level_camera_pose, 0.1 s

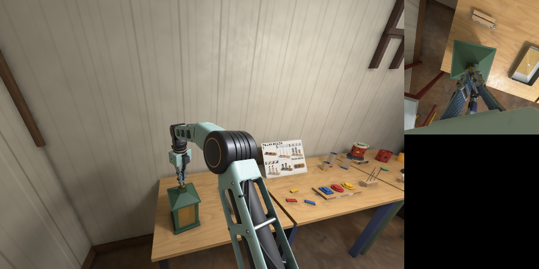R -106 493 569, -1 100 1, 67 0 75, 5. Base. Camera 783, 0 38 93, 100 0 0
R473623392499600501567500575005 B500500500

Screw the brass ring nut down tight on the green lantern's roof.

R474623391500600500594500535000
